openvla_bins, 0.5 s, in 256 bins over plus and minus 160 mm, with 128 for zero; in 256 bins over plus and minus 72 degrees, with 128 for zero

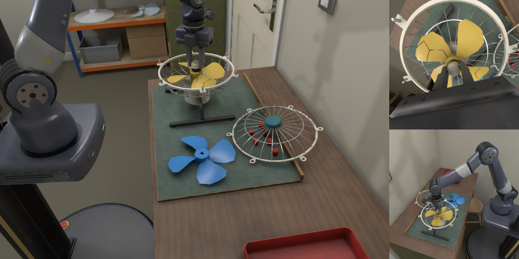R 4 -225 998, 5 77 64, 92 21 -32, 31. Base. Camera 1465, -4 -77 -64

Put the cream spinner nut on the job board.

128 128 128 124 56 68 0 128 128 128
